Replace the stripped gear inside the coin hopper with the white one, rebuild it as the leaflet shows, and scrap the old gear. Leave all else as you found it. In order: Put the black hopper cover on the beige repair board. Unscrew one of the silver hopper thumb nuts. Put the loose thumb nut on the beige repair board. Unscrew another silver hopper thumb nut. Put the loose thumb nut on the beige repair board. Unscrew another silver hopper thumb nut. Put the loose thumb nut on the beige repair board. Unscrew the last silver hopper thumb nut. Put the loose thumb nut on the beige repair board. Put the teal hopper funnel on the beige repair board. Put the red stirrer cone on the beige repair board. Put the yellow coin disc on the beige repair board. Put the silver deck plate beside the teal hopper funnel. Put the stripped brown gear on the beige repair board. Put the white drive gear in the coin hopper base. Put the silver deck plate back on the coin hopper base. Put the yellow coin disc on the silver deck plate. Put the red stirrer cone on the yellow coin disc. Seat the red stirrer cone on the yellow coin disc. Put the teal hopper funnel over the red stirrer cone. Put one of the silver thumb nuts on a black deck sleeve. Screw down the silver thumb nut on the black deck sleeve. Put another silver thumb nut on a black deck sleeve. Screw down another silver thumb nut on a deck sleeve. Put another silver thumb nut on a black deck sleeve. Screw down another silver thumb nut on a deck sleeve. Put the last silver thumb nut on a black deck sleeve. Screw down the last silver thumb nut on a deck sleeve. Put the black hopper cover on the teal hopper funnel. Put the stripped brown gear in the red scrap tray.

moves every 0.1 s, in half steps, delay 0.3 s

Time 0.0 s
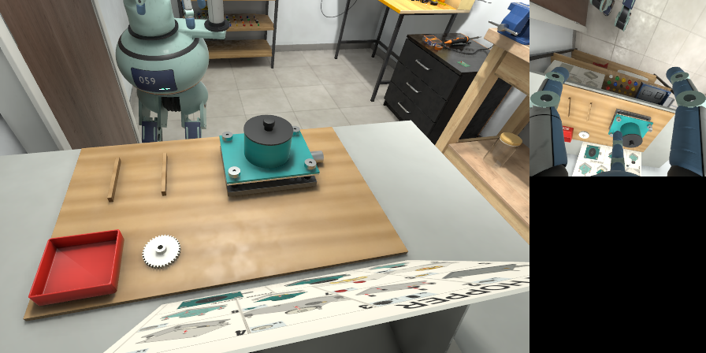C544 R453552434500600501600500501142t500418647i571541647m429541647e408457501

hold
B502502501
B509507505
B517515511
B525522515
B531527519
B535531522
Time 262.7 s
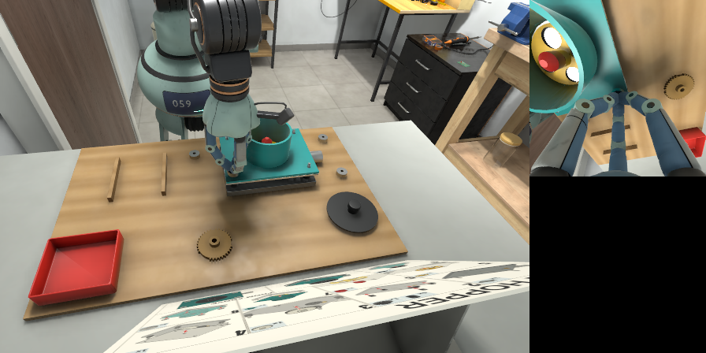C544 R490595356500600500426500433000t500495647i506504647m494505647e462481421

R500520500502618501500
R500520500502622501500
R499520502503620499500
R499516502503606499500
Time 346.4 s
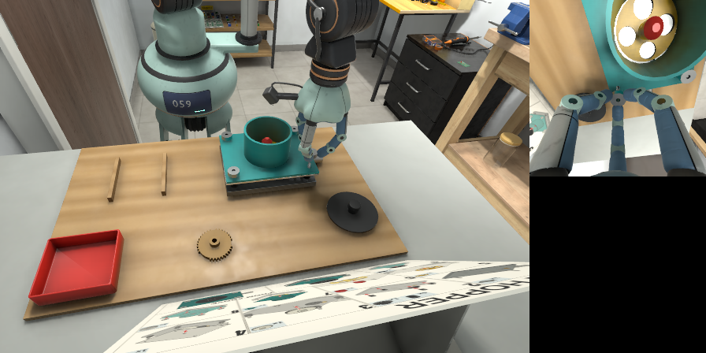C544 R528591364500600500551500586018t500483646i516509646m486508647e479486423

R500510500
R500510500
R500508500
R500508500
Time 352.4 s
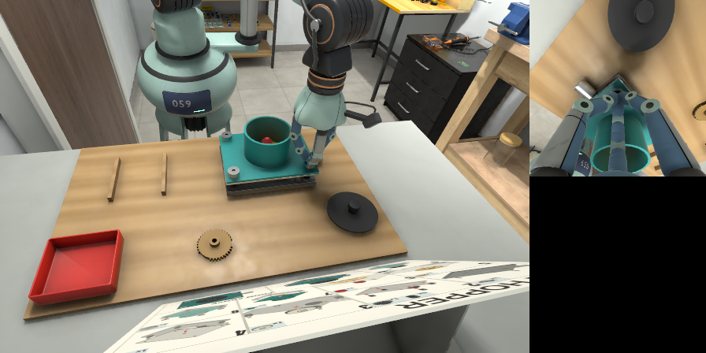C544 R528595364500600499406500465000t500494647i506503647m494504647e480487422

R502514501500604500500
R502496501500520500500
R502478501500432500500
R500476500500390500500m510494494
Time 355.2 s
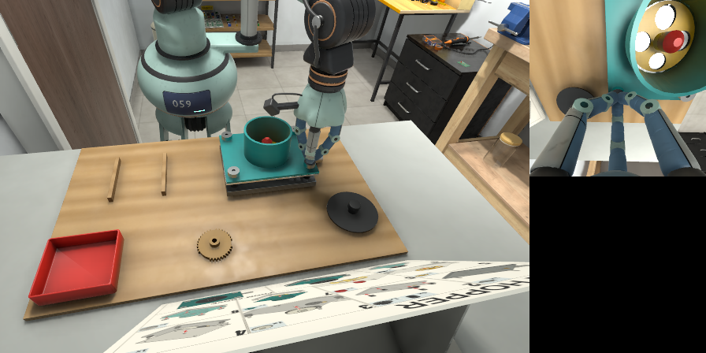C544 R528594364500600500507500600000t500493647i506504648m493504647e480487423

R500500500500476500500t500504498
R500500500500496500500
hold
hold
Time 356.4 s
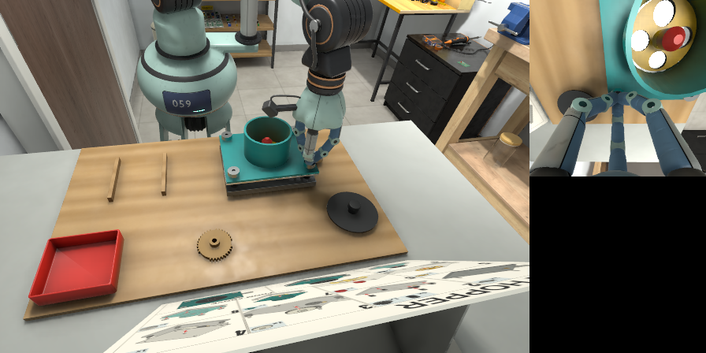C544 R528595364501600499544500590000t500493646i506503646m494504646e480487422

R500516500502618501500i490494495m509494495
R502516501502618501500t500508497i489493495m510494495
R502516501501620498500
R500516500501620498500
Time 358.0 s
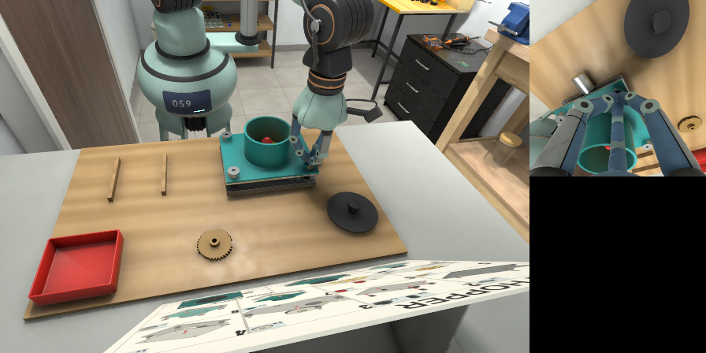C544 R528595364501600500416500445000t500493647i505503647m494503647e480488422

R502518501501618498500
R502514501501604498500
R502496501502520501500
R502478501501432503500
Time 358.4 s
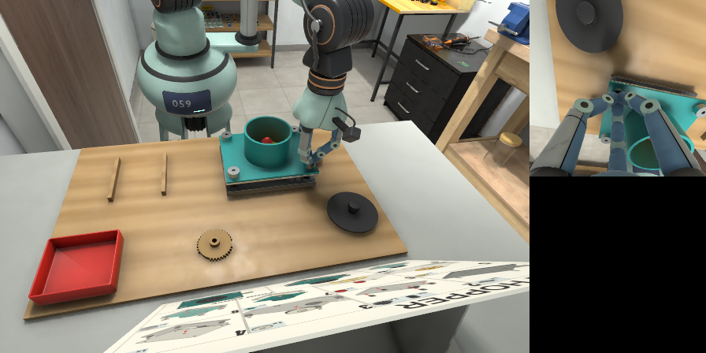C544 R528595364500600499405501531000t500493647i505503647m494504647e480488422

R500476500500390500500
R497490501500380500500
R500502500500382500500
R502506501499382502500
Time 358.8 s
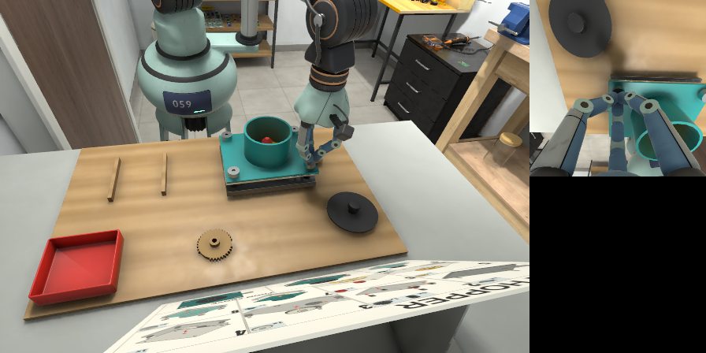C544 R528592364500600500400500504000t500493647i505503648m493504647e479486423

R500504500497380501500
R500504500500380500500
R500504500500380500500t500506497i493496495m507496496
R500504500499382502500t500505498i493496496m506497497
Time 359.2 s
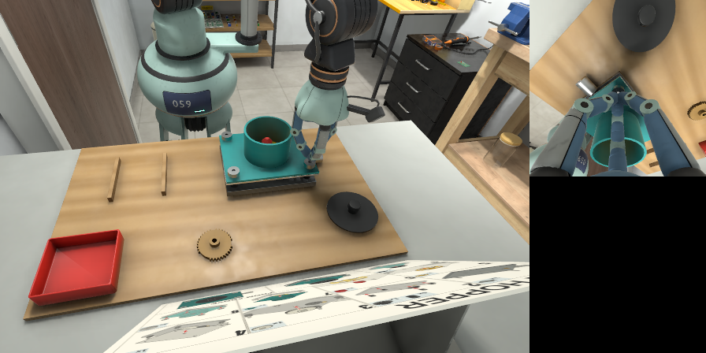C544 R528592364500600500426500433000t500493647i505503648m493504647e480486423

R500504500499382502500t500504498i494497497m505497497
R500504500500382500500
R500504500500382500500i494497496
R500504500499380502500
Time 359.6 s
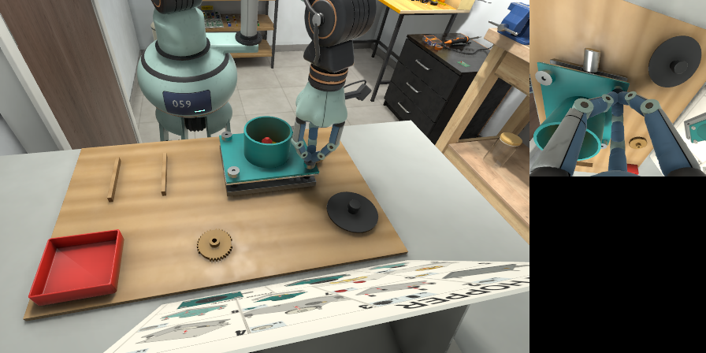C544 R528593364500600500506500400000t500493647i506504648m493504647e480487423

R500504500499382502500
R500502500499382502500
R500500500499382502500
R500500500500382500500i494497497
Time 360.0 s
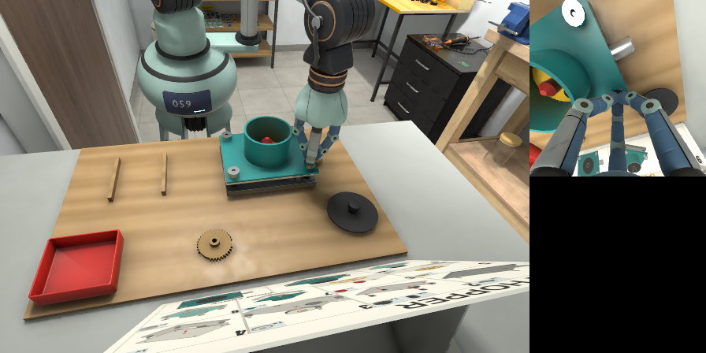C544 R528594364500600500587500451000t500493647i506504647m493504647e480487422

R500500500500380500500
R500500500497382501500
R500500500497380501500
R500500500499380502500
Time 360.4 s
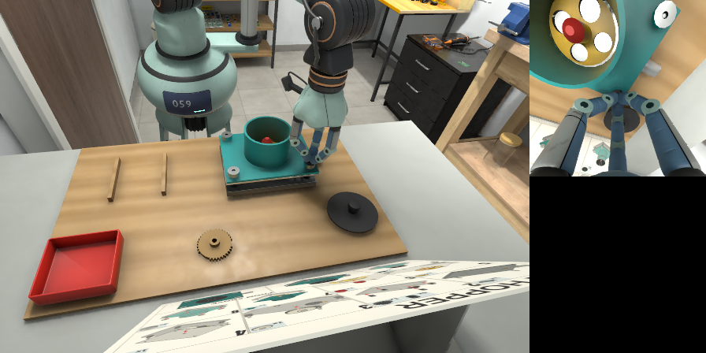C544 R528594364500600500593500537000t500493647i506504647m493504647e480487422

R500500500499384502500
R500502500499382502500
R500500500500382500500
R500502500500398500500
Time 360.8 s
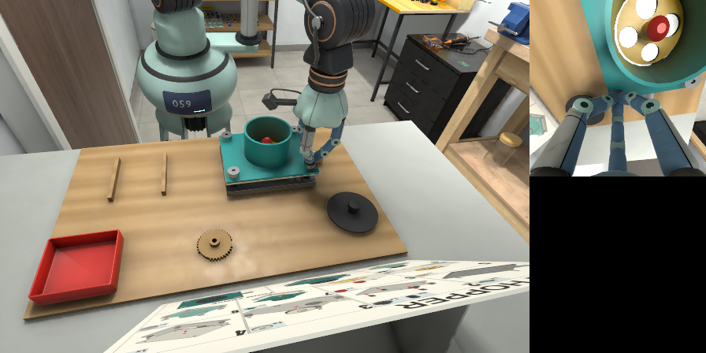C544 R528594364500600500529500596000t500493647i506504647m493504647e480487423

R500512500500482500500
R500522500500568500500
R500518500500610500500t500504497
R500518500501620498500t500507496i490495495m508494495
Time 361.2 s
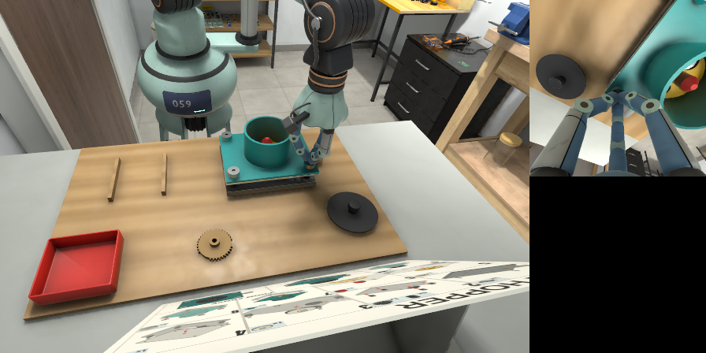C544 R528595364500600500472500596000t500493647i506504647m493504647e480488422

R500518500503620499500i490495494m509494494
R500516500503620499500t500508496
R500516500502620501500i490494495
R500516500502620501500m509495495
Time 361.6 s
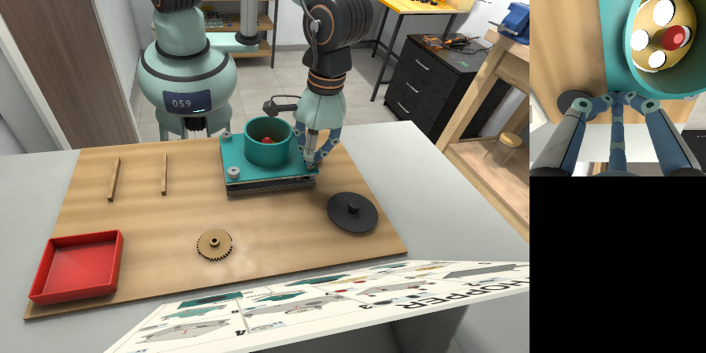C544 R528595364501600499544500590000t500493647i506503647m493503647e480487422

R500516500503622499500t500508497i489493495m510495495
R500516500501620498500
R500516500501618498500
R500518500503620499500
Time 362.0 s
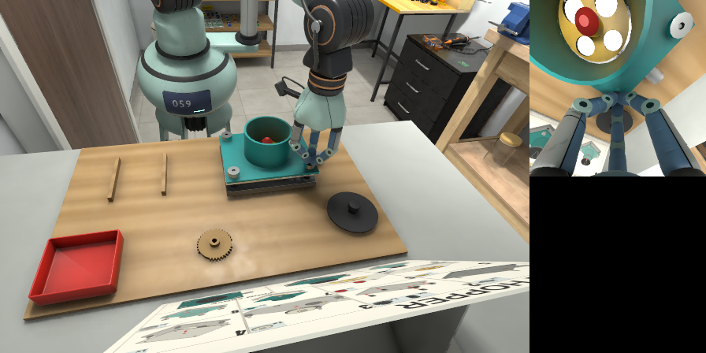C544 R528595364500600500599500511000t500493647i505503647m493503647e480488422

R500518500503620499500
R500518500502620501500t500508496
R499518502502622501500
R499518502503620499500
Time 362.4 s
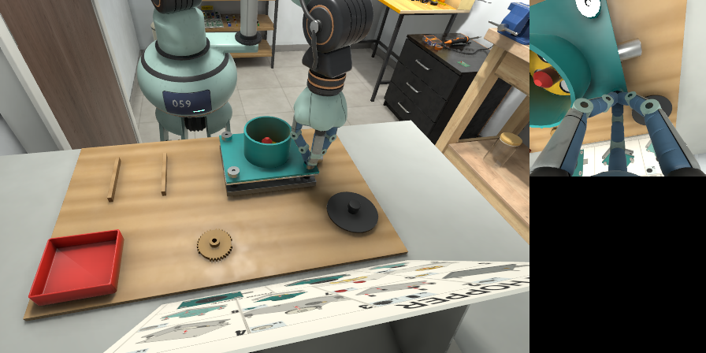C544 R528595364501600500572499430000t500493647i505503647m493504647e480488422

R499518502501618498500
R499518502502618501500
R499518502503622499500
R499518502503624499500
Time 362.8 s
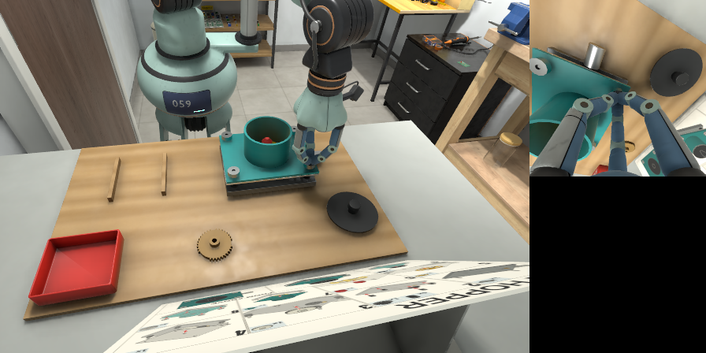C544 R528595364501600499491499400000t500493647i505503647m493504647e480488422

R501518503503618499500
R501518503502620501500
R502518501502620501500
R502518501503620499500
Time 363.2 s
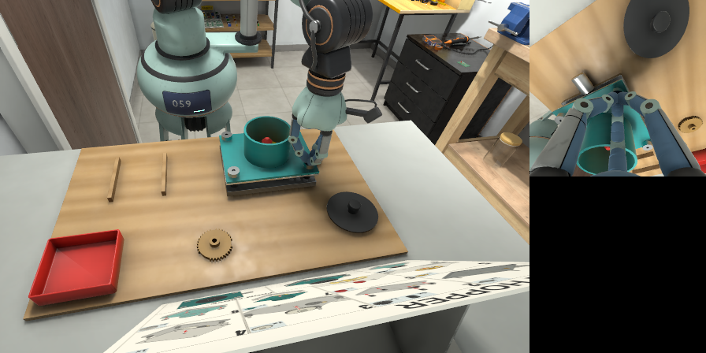C544 R528595364501600500416500445000t500493647i505503647m493504647e480488422

R502518501503620499500
R502518501503612499500
R502518501500570500500
R502518501500526500500
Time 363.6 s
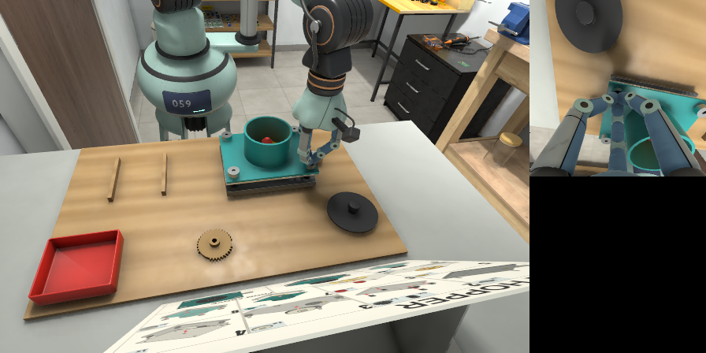C544 R528595364500600500405500531000t500493647i505503647m493504647e480488422

hold
hold
R502496501500452500500
R502478501500402500500
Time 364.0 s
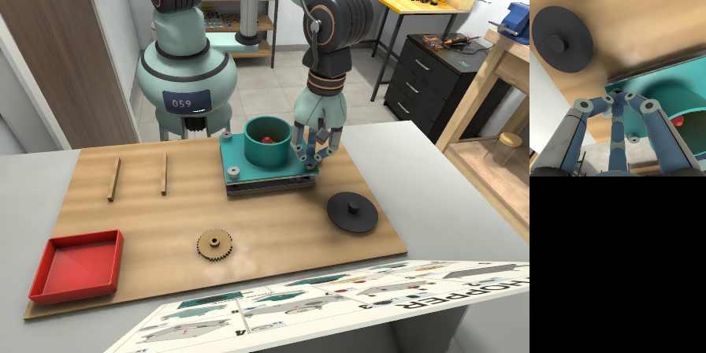C544 R528595364500600499419500559000t500493647i505503647m493504647e480488422

R500478500500384500500
R497490501499382502500
R500500500499380502500
R503504499499380502500
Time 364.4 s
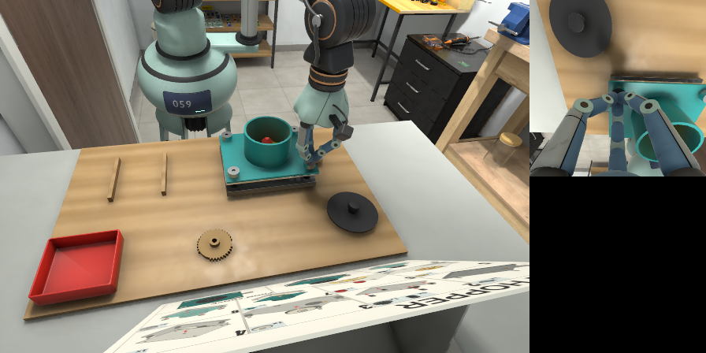C544 R528592364500600500400500505000t500493647i505503648m493504647e479486423

R500506500500380500500
R500504500500382500500
R500504500499382502500t500505498i494496496m506497497
R500504500499382502500
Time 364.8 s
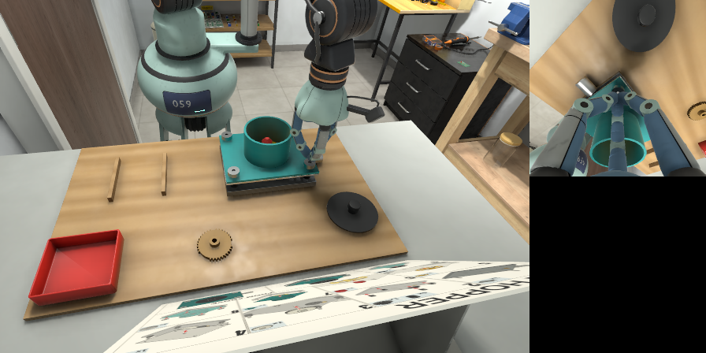C544 R528593364500600500434500425000t500493647i505503648m493504647e479487423

R500504500500382500500m505497497
R500504500500382500500t500505497i494497496
R500504500499382502500
R500504500499380502500
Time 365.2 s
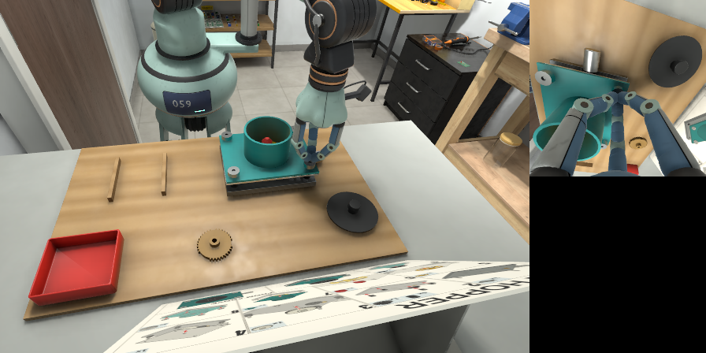C544 R528593364500600500517500401000t500493648i506504648m493504647e480487423

R500504500499380502500t500504498
R500502500500380500500i494497497
R500500500500380500500
R500500500499380502500
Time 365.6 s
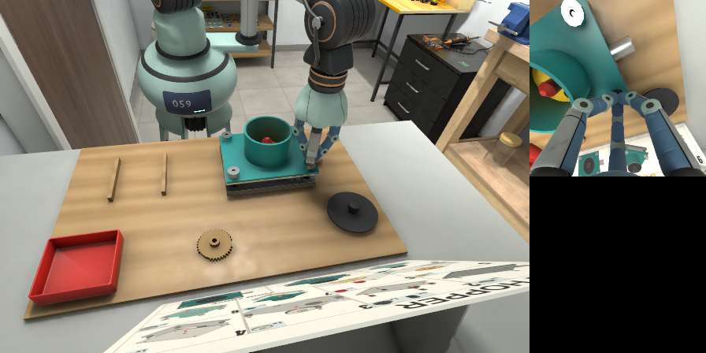C544 R528594364500600500581500442000t500493647i506504647m493504647e480487422

R500500500497382501500
R500500500499382502500
R500500500499382502500
R500504500500398500500
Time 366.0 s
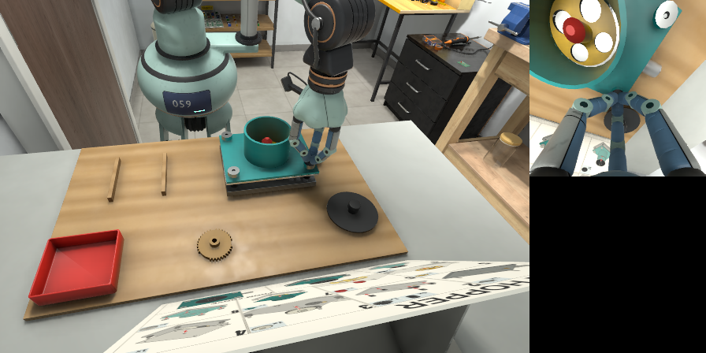C544 R528594364500600500593500538000t500493647i506504647m493504647e480487422

R500512500500480500500
R500522500500570500500
R500518500501610498500
R500518500501618498500t500507496i490495495m509495495
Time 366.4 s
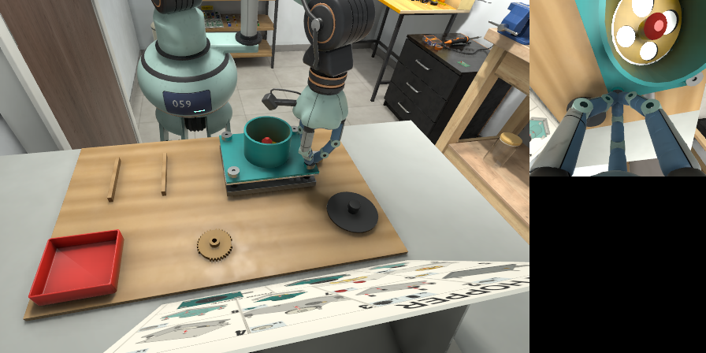C544 R528595364500600500557500582000t500493647i506504647m493504647e480488422

R500518500502620501500t500508496i490494494m510494494
R500516500503622499500
R500516500503620499500
R500516500503620499500
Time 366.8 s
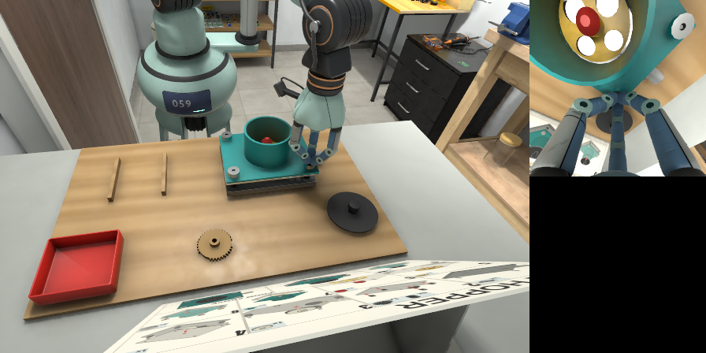C544 R528595364501600499597500523000t500493647i506503647m493504647e480488422

R500516500502618501500t500508497i489494495
R500516500500620500500
R500518500501622498500
R500520500501622498500t500508496
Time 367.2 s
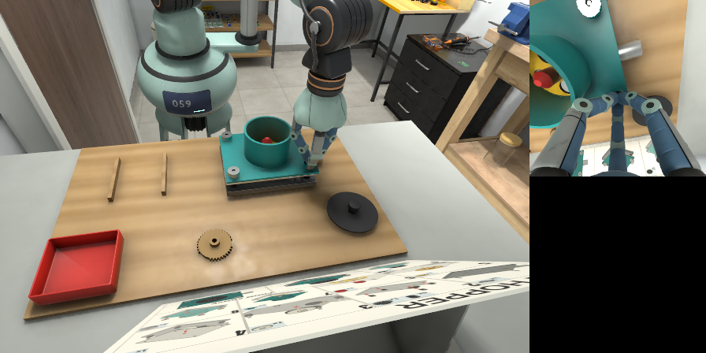C544 R528595364500600500572500431000t500493647i506504647m494504647e480488422

R500522500503620499500
R500522500503620499500
R500524500502620501500
R500526500502620501500
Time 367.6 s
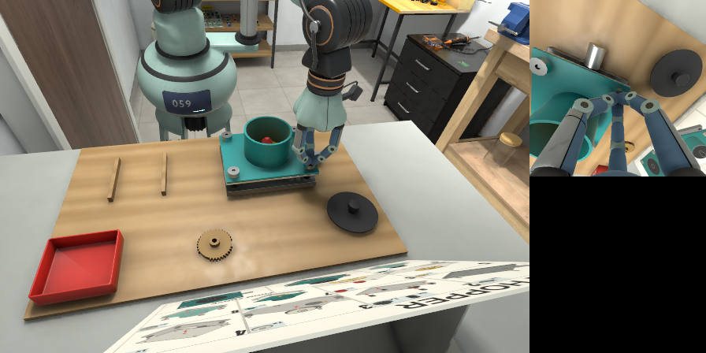C544 R528595364501600499490500401000t500494647i505504647m493504647e480488422

R500526500503622499500i489494494
R500524500503620499500
R499524502502622501500
R499524502504622501500
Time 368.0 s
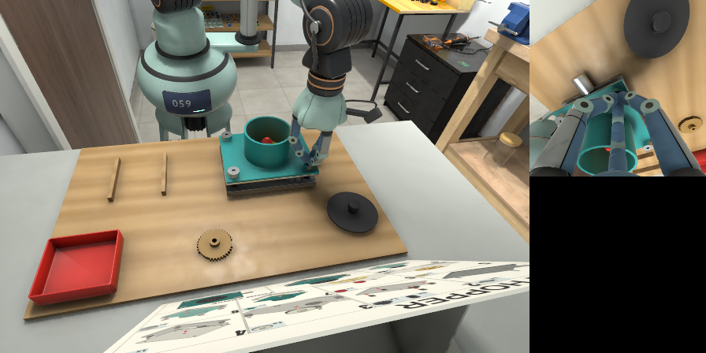C544 R528595364501600499417500444000t500494647i506503647m494504647e480488422

R499524504504620499500
R496524505503612499500
R496524505502570501500
hold
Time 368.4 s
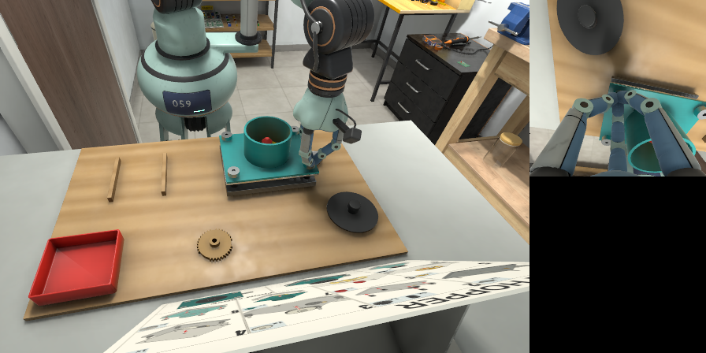C544 R529595363501600499405501531000t500493647i507501647m494504646e480488422

hold
hold
R497508503
R499490504i489495495m509495495
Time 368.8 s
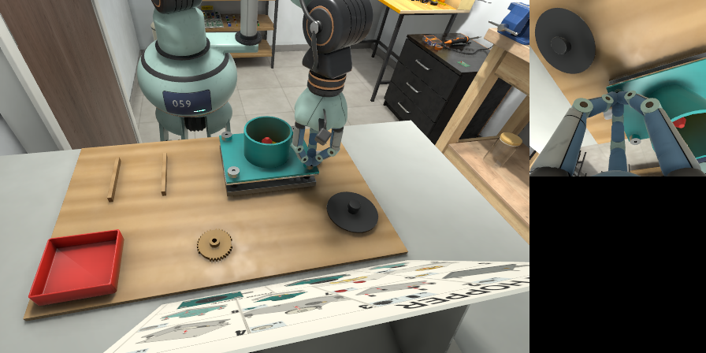C544 R529595364501600499419502558000t500493647i506502647m494504646e480488422

R506470496502496501500t500502498i495499497m503498497
R518454483500486500500t500490499i507505499m492504499
R546468456499468502500t500482500i515510499m485508500
R574490430499450502500t500484500i516510500m485509501
R581514420502444501500
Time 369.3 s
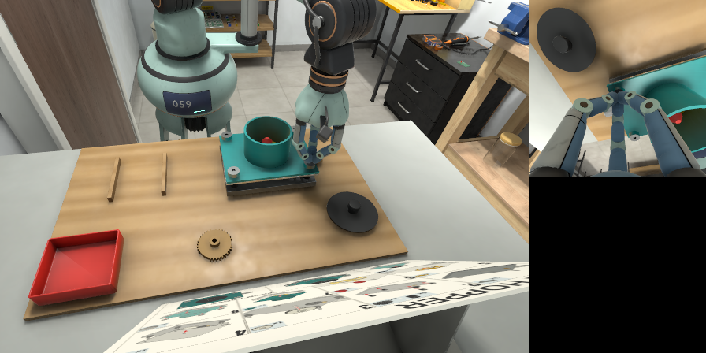C544 R529591363501600500417501556000t500492647i506503647m493504646e480487423

R575530426500444500500
R550546451498460499500i502501500
R524554478498478499500
R509536492
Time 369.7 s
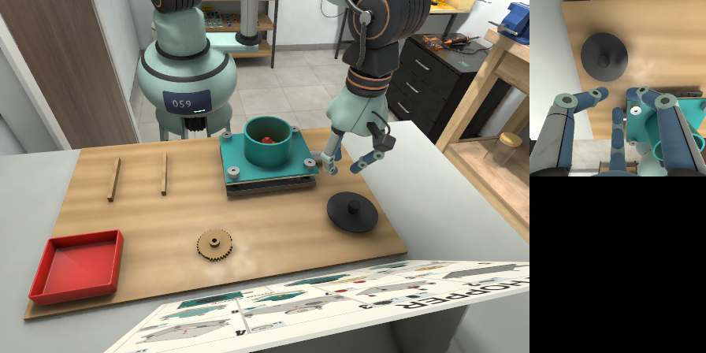C544 R544590349500600501403500523034t500475646i522513646m478512647e492510412

R501514496
hold
hold
R500518500500498500500
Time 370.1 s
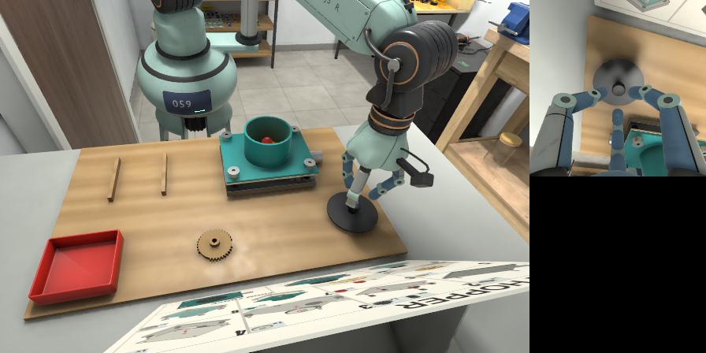C544 R549598344500600500400500508036t500474646i523513646m477513647e495519410

R499534497
R499534497
R499522497
R500510500
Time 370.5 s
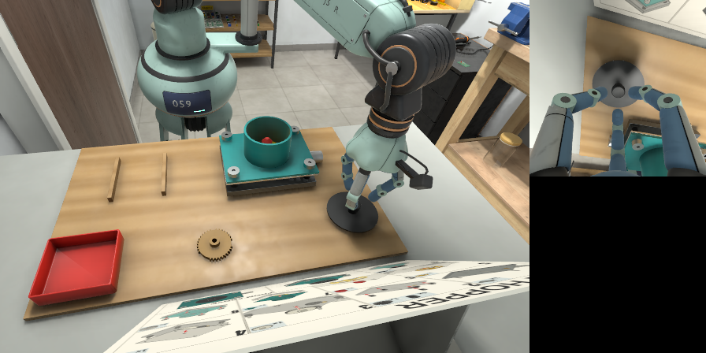C544 R549601344500600500400500507036t500474646i523513646m477513647e495521409

hold
R500500500
Rt500505500i496498500m505497500
hold
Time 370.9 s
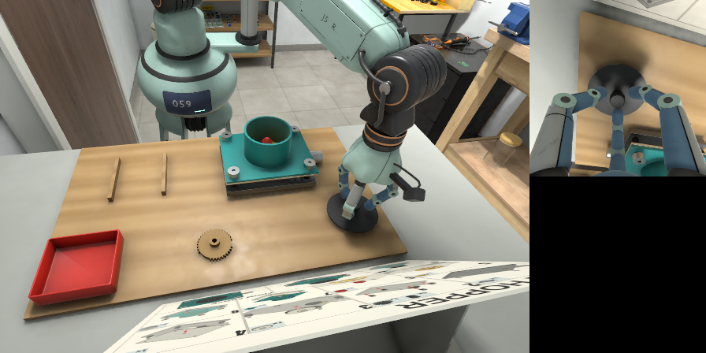C544 R549605343500600500400500507036t500474646i523513646m477513647e495522409

Rt500505500i496498500m505497500
Rt500505500i496497500m505497500
Rt500505500i496497500m505497500
Rt500505500i496497500m505497499
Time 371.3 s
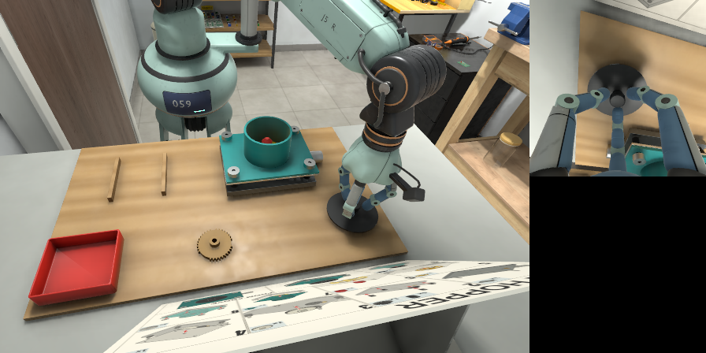C544 R549605343500600500400500507027t500479646i519511646m482511647e495522409

Rt500499500i496498500m501499499
Rt500503498i496498498m506497497
Rt500509496i490494494m512493494
Rt500511495i489494493m513492493
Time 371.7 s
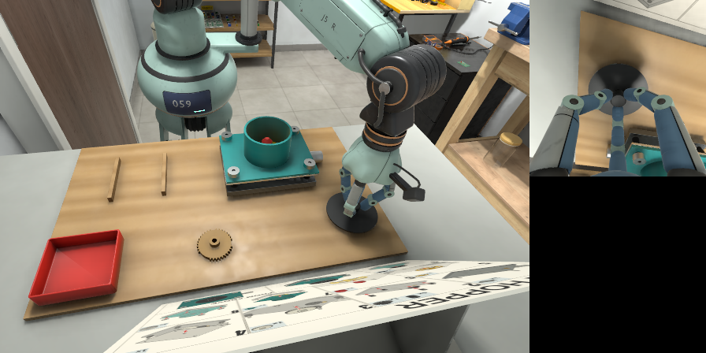C544 R549605343500600500400500507020t500483647i516509647m485509647e495522409

hold
Rt500509496i490494495
hold
Rm512493494
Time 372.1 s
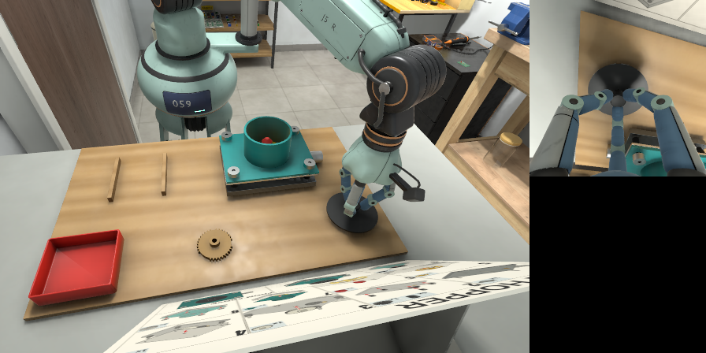C544 R549605343500600500400500507018t500484646i515509646m486508647e495522409

hold
R500498500
R500484500
R499464502
R494434504
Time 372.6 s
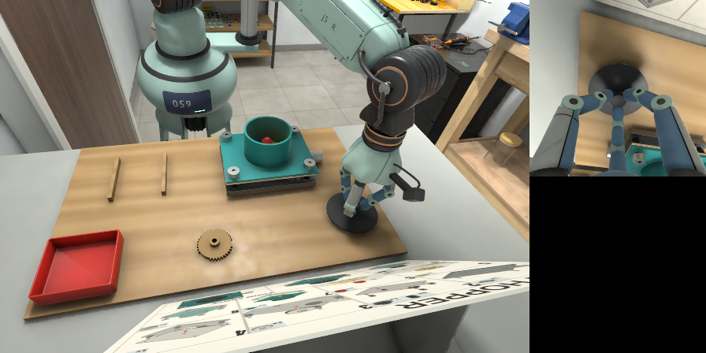C544 R549605343500600500400500507018t500484646i515509646m486508647e495522409

R486410510
R470396520
R453398535
R431418551i488494494m512492493
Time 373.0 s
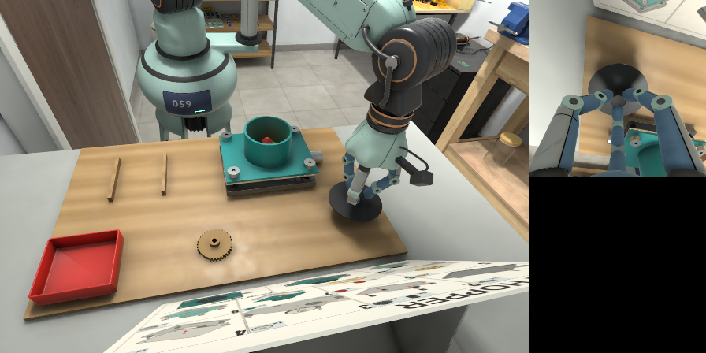C544 R548592344500600500400500507018t500484646i515509646m486508647e493514411

R412450563t500511495i487493493m514491492
R401476568t500512494i485492492m515490491
R398494572i485491491m516490490
R398502572t500512494
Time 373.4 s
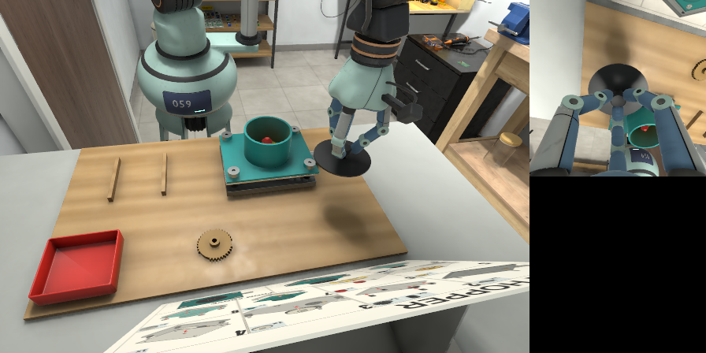C544 R533574355500600499400500507018t500484646i515509646m486508647e481489421

R403504569m516490491
R431516551
R458526532
R483520513t500510495i488493493m514492492
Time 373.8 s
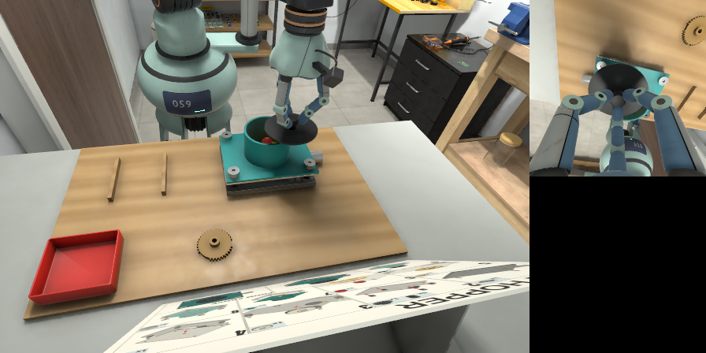C544 R514574368501600499400501507017t500484646i515508646m486508646e469475431

R495508503t500508496i490494495m512493494
hold
Rt500509496
hold
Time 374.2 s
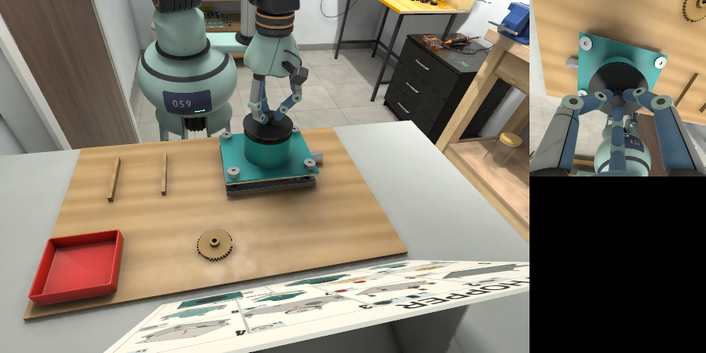C544 R506577374500600500400500507017t500484646i515508646m486508646e463470437

R502502501
R502504501
R502506501
R500510500
R500512500
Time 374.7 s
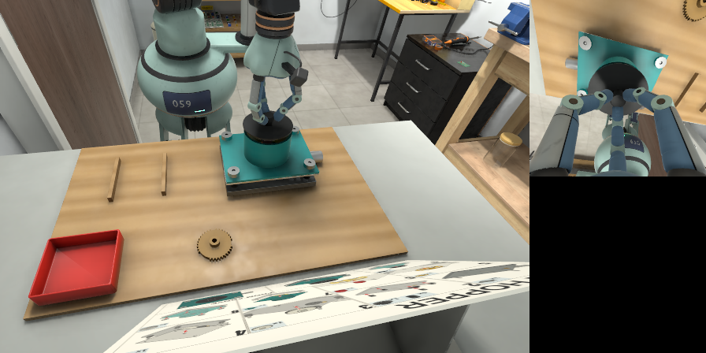C544 R506578374500600500400500507018t500483646i515508646m486508647e463470436

R500512500
R500508500
hold
hold
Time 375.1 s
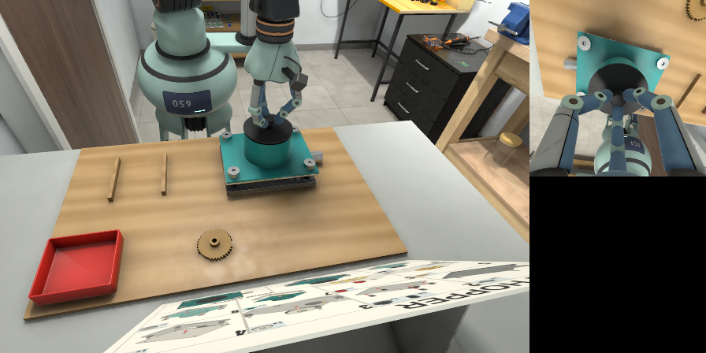C544 R506580374500600500400500507018t500483646i515508646m486508647e464471435

R500502500t500505498i494496497m507496497
Rt500501500i499500500m501500500
Rt500498500i502501500m498501500
Rt500496500i503502500m496502500
Rt500492500i506504500m492504500
